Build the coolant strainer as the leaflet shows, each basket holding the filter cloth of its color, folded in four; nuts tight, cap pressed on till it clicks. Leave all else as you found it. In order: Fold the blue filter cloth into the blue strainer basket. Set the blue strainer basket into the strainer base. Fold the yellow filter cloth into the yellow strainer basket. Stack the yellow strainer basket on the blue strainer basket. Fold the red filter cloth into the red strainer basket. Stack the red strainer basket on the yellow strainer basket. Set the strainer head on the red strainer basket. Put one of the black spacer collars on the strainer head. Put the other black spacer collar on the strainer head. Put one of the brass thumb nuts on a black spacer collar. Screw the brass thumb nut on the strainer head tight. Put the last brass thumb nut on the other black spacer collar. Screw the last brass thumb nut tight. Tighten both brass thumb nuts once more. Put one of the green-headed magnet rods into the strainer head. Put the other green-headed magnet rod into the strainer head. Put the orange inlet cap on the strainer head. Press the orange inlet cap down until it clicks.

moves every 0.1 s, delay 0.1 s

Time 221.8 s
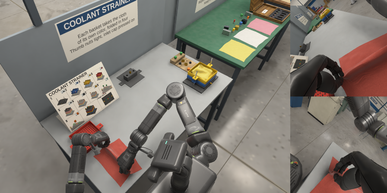C548 R477783368498600498432497427000t517542622i524557624m506557624r490543556l478542551e543701437 L441783404501600502432502427000t516457622i524445624m506446624r490457556l478458551e424755314

R502508500 L504507501499500501500
R502508500 L504507501
R501507500 L504506501
R501505500 L503505500
L502503500t500498499i499499500m500498500r500501502l500501501
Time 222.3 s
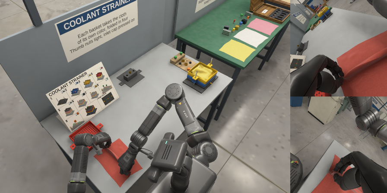C548 R477787368498600498432497427000t517542622i524557624m506557624r490543556l478542551e542703437 L442787405500600500432501427000t516457622i524445624m506446624r490457556l478458551e425756315

Lt500513502i500488501m500487501r500503504l501502505
Lt499523503i500481501m500480502r500502508l501503506
Lt499523503i500482501m500482502r500501507l501502507
Lt499515501l500501504
Li500496500m500496500r500500502
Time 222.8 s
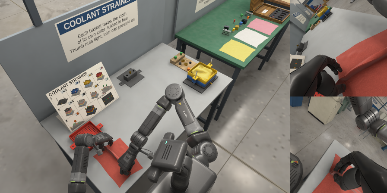C548 R478787368498600498432497427000t517542622i524557624m506557624r490543556l478542551e542704437 L442787405500600501432501427036t515478625i523427626m506427626r490460564l479461558e425756315

Lr500500502l500500501
Lr500500501
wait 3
L501499500
hold
hold
L501499500
L502499500
hold
